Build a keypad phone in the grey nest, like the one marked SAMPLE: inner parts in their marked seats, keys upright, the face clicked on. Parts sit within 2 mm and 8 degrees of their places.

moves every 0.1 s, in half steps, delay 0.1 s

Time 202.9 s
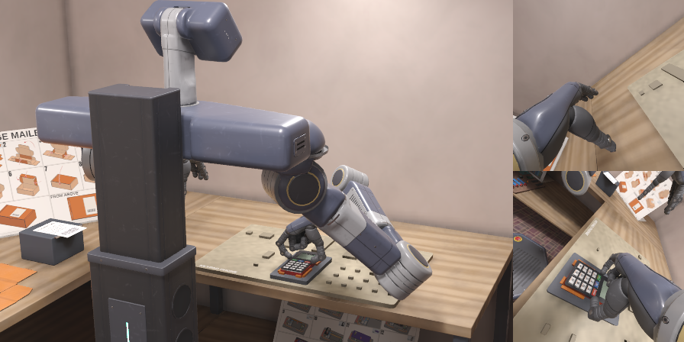C516 R525684684500600497411501546032t514514609i516578609m506544564r490542558l478541552e570657607 L457652735512597523456526414096t515512623i521394624m504394625r487393622l472396602e432677669

R498500497502498499500
R499500498502504499500
R499500498503504498500
R499500498503500498500
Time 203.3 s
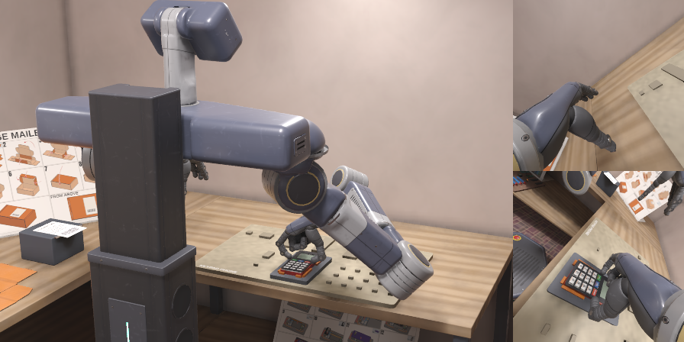C516 R525684684500600499411501546032t514514609i516578609m506544564r490542558l478541552e570658606 L457652735512597523456526414096t515512623i521394624m504394625r487393622l472396602e432677669

Rt502504500
R499500498500498500500
hold
hold
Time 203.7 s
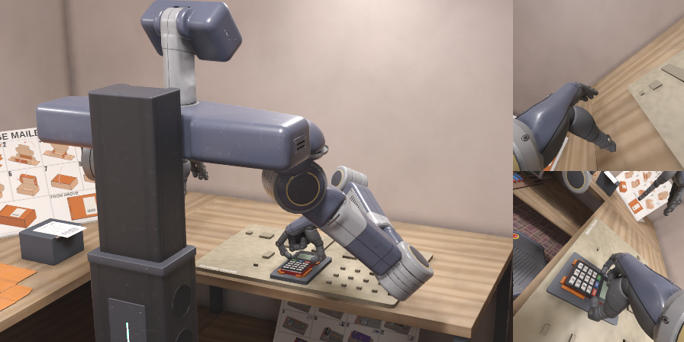C516 R525684684501600500411501545032t515514609i516578609m506544564r490542558l478541552e570658606 L457652735512597523456526414096t515512623i521394624m504394625r487393622l472396602e432677669

R499498498500502500500
R499498498500506500500
R499500498500506500500
R499500498500504500500
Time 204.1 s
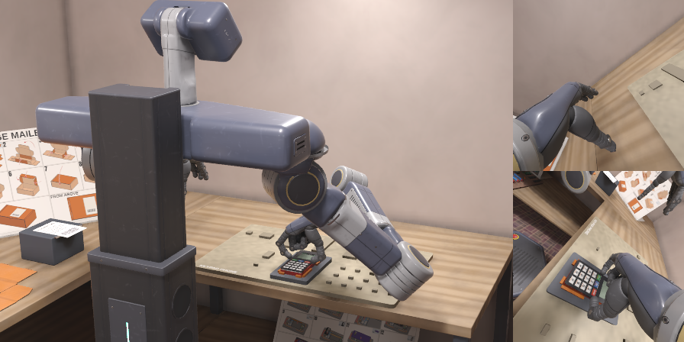C516 R525684685501600500412501548032t515514609i516578609m506544564r490542558l478541552e570658606 L457652735512597523456526414096t515512623i521394624m504394625r487393622l472396602e432677669

R499498498500504500500
hold
hold
hold
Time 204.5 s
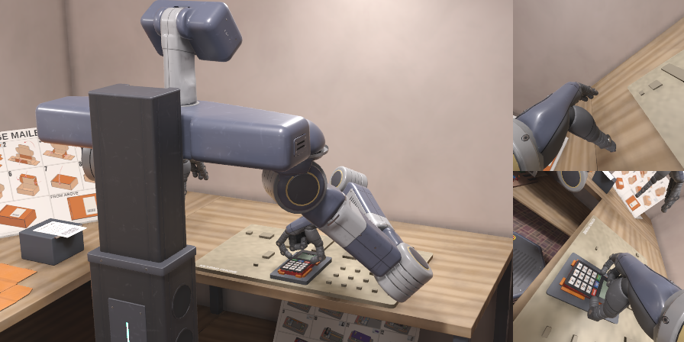C516 R525684685501600499413501549032t515514609i516578609m506544564r490542558l478541552e570658606 L457652735512597523456526414096t515512623i521394624m504394625r487393622l472396602e432677669

R499500498500498500500
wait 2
Rt500503499i500497499
Rt500501500i500499500
Rt500499501i500501501
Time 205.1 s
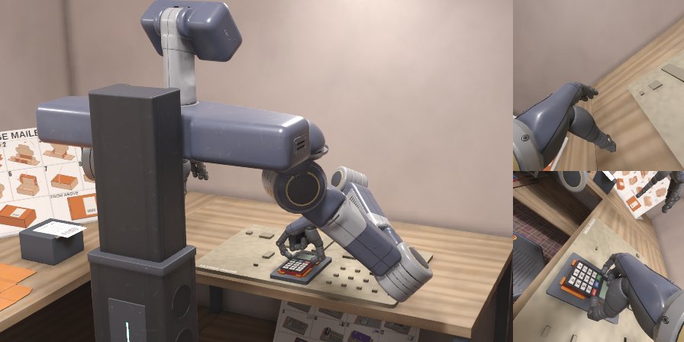C516 R525684685501600499413501549032t515514609i516578609m506544564r490542558l478541552e570658606 L457652735512597523456526414096t515512623i521394624m504394625r487393622l472396602e432677669

Rt499499503i500502504
hold
Rt499499502
R499498498t501499502
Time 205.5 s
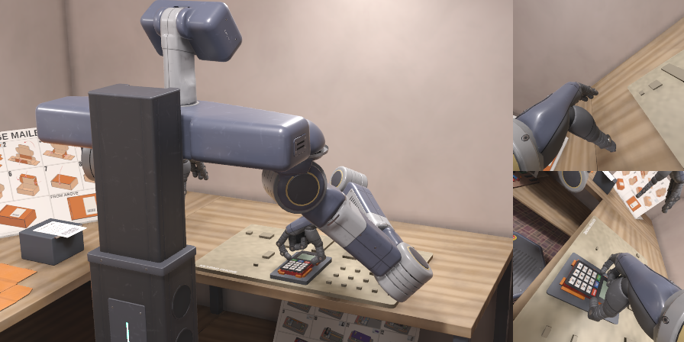C516 R525684684501600499413501549034t515513612i516580613m506544564r490542558l478541552e570658606 L457652735512597523456526414096t515512623i521394624m504394625r487393622l472396602e432677669

R499492498
R500488500t500500499i500498495m500499510r500498509l500498507
R504492505502496503500t500500498i500497494
R507498510504494505500r500499507
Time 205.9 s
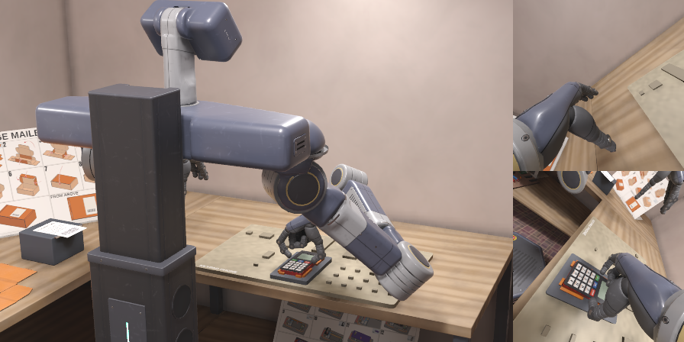C516 R525683685500600500412500548033t515512612i516578609m506543572r490540564l478539558e570658607 L457652735512597523456526414096t515512623i521394624m504394625r487393622l472396602e432677669

R506500508502496503500i500497499
R502502503t500504498i500499499
Rt500503496i500498500
Rt501505495
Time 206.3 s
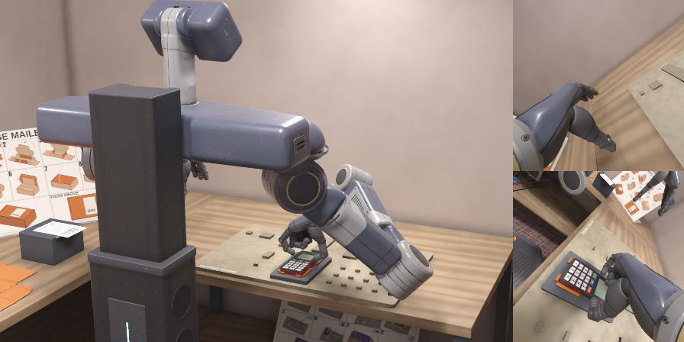C516 R526683686499600501411498546028t515516608i516575607m506543574r490540566l478539559e570658607 L457652735512597523456526414096t515512623i521394624m504394625r487393622l472396602e432677669

Rt501503497
Rt501503499
Ri500497500m500500499r500500499
Ri500499500m500501500r501500500
R499500498t500502500i500498500m500500499
R499504498i500501500m500500501
R499508498
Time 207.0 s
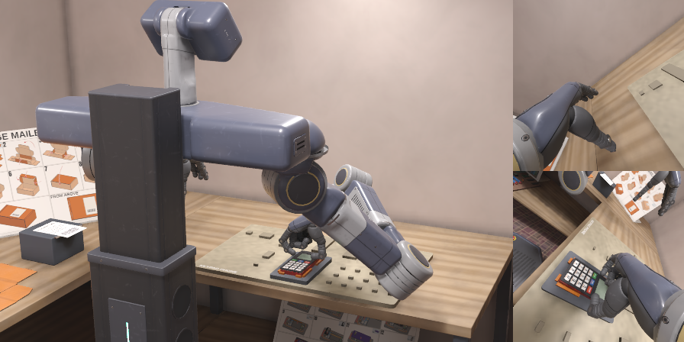C516 R526683686499600501411498546024t516519607i517573607m506544574r491540566l478539559e570658607 L457652735512597523456526414096t515512623i521394624m504394625r487393622l472396602e432677669

R499512498r499500500
R499512498
R499512498t500499500
R499516498
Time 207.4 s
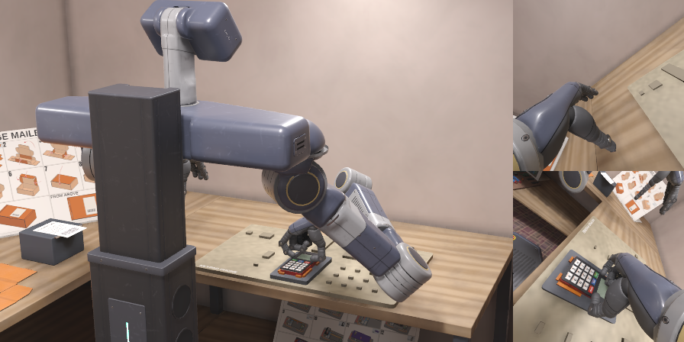C516 R526685686499600501411498546023t516520606i517574607m506544575r490540566l478539559e569659606 L457651735512597523456526414096t515512623i521394624m504394625r487393622l472396602e432677669

R499518498i500500501
R499522498
Rt501499501i500501502
hold
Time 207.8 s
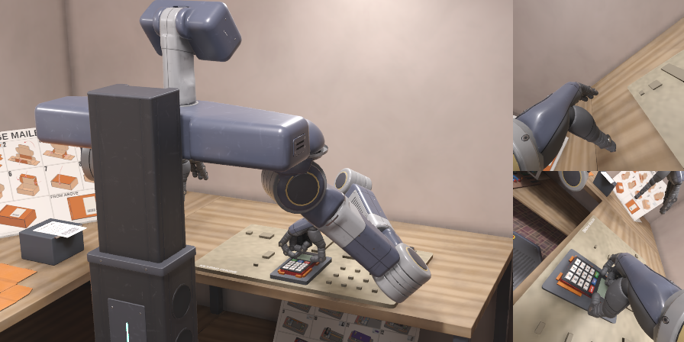C516 R526685686499600502411498546023t516520606i517574606m506544575r490540566l478539559e569659606 L457651735512597523456526414096t515512623i521394624m504394625r487393622l472396602e432677669

R499514498
R498506497i499501503
R498496497
R498490497
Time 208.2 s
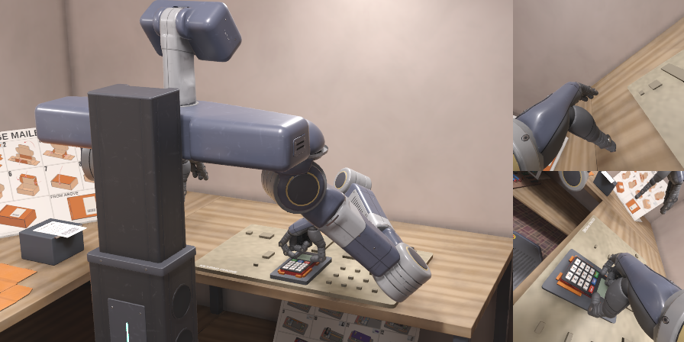C516 R526685686499600501411499546023t516520606i516574607m506544575r490540566l478539559e569659607 L457652735512597523456526414096t515512623i521394624m504394625r487393622l472396602e432677669

R499490498
Ri500500499
hold
hold
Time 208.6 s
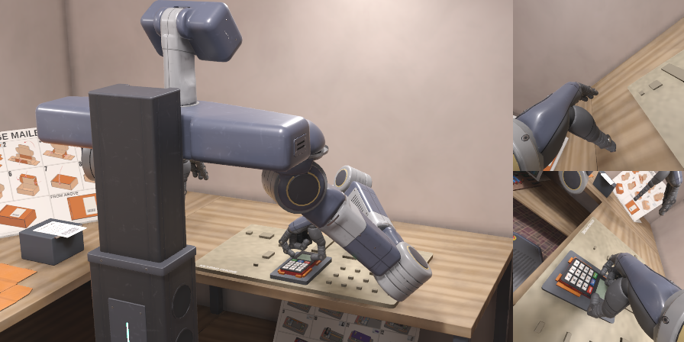C516 R526684686499600501411498546025t517519607i516575609m506544575r490540566l478539559e570658607 L457651735512597523456526414096t515512623i521394624m504394625r487393622l472396602e432677669

R499482498i500500499
R499462496t499496501i500504500
R510440483t498492507i499509508e523474501
R523424463e529468489
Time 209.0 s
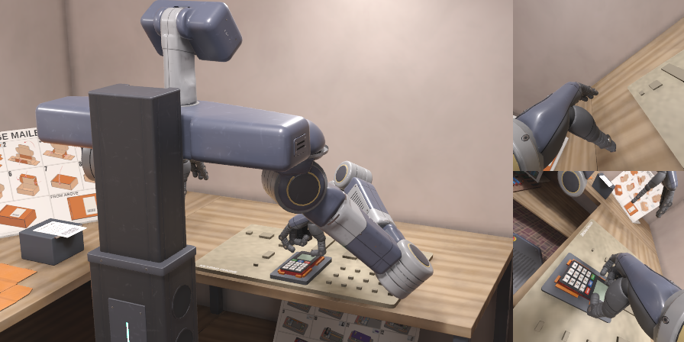C516 R526678686499600501411498546028t516517607i516577608m506544575r490540566l478539559e572655608 L457652735512597523456526414096t515512623i521394624m504394625r487393622l472396602e432677669

R536430441t499495505e524478465
R547444425t500497503e515488446
R548452424e510492443
R544460432e507490450
